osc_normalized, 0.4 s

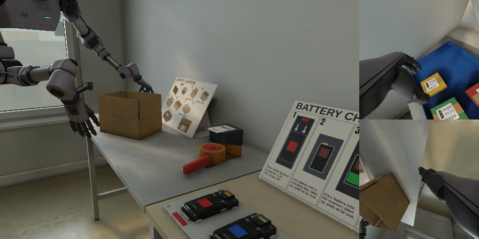R 443 -109 192, -36 92 -14, 13 -10 -99, 30, tips 56 104 74, 30 143 97, 5 154 102, -20 144 97, -44 122 85. L 266 652 99, -1 -15 -99, -72 -68 11, 68, tips 15 -5 124, 24 -88 125, 5 -88 126, -11 -40 66, -27 -38 59. Base. Camera 1167 -918 434, -36 89 -26, 93 38 1

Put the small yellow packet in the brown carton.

[0.000, 0.000, 0.000, 0.000, 0.000, 0.000, 0.39, 0.000, 0.000, 0.000, 0.000, 0.000, 0.000, 0.000, 0.000, 0.000, 0.000, 0.000, 0.000, 0.000, 0.000, 0.000, 0.027, -0.051, -0.324, -0.002, 0.000, 0.016, -0.42, 0.000, 0.000, 0.000, 0.000, 0.000, 0.000, 0.000, 0.000, 0.000, 0.000, 0.000, 0.000, 0.000, 0.000, 0.000, 0.000, 0.000, 0.000]
